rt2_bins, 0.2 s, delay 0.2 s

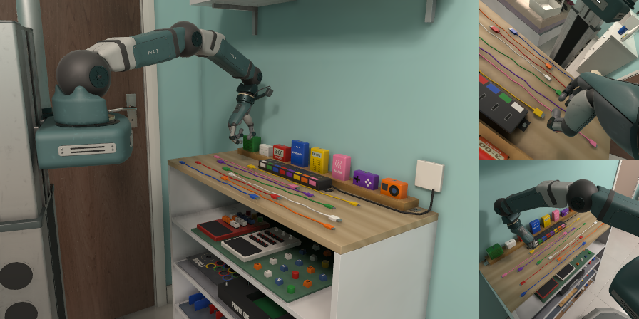R 558 327 89, 28 -7 -96, -92 -31 -24, 10, tips 17 29 106, 18 65 107, 6 43 74. Base. Camera 89 -1000 376, 31 92 -24, 95 -32 1

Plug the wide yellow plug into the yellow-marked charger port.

0 129 128 114 127 130 130 228 128 128 128 128 128 128 128 128 128 128 128 128
